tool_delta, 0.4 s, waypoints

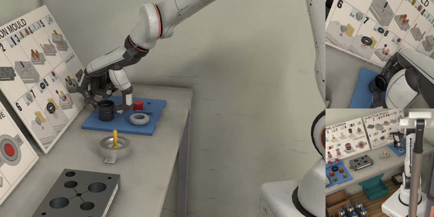R -144 509 1122, -1 100 1, -91 -2 41, 27, tips 23 32 156, 24 97 156, 9 62 105, -14 58 93, -30 56 85. Camera 542, 1 41 91, 100 -2 0

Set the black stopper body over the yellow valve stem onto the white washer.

R500500499500500500483t501510496i501492497m500499491r500500493l501501494
